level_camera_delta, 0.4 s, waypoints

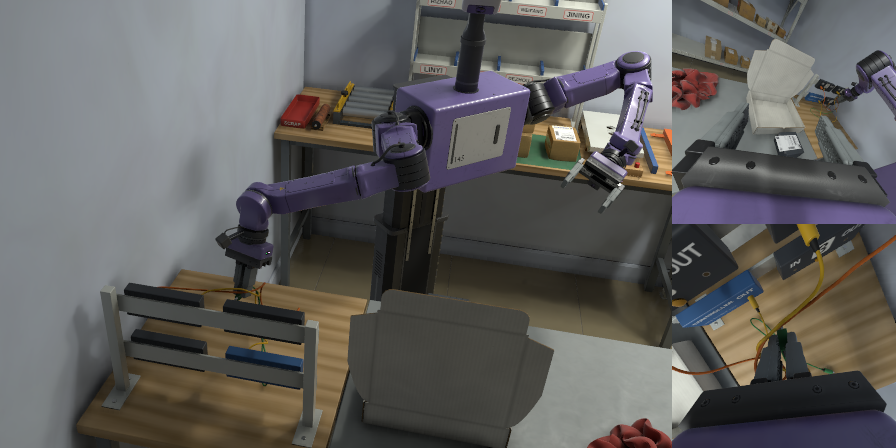R -168 1003 1293, -15 95 -27, -87 0 50, 12. L 634 825 1483, -63 25 -73, -77 -32 55, 94. Base. Camera 1222, 2 53 85, 100 -4 0

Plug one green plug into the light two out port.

R521476457499466501488 L500500500 B500500500
